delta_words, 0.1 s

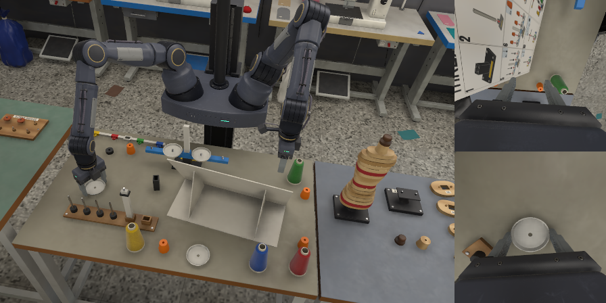R -452 1086 880, -1 100 0, 62 0 79, 79. L 243 862 839, 0 100 0, 15 0 99, 60. Base. Camera 1099, 4 70 71, 100 -6 0

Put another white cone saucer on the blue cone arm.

R up 3 tipaway 0 close 10 L right 0 B500500500
